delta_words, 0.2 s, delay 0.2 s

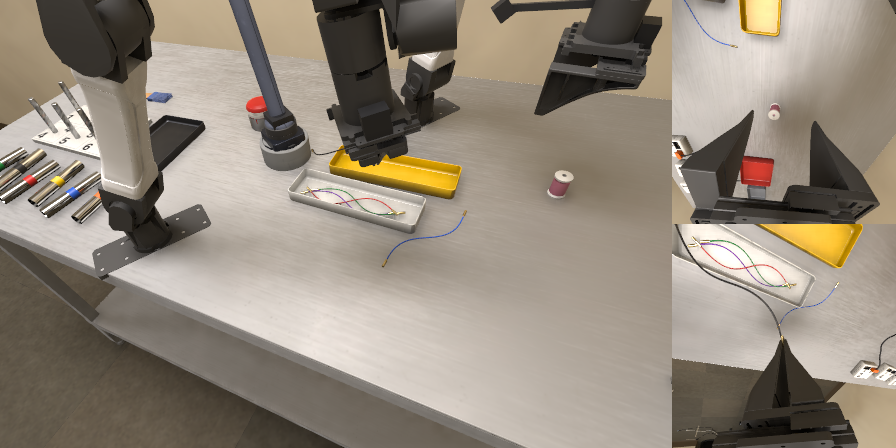R 23 314 404, 16 99 -5, 97 -15 18, 2. L 287 311 519, -1 100 -1, 49 2 87, 75. Camera 478, -7 74 67, 100 9 0

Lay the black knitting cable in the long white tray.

R right 27 down 3 away 43 tipnear 1 ccw 23 tipright 2 close 2 L right 0
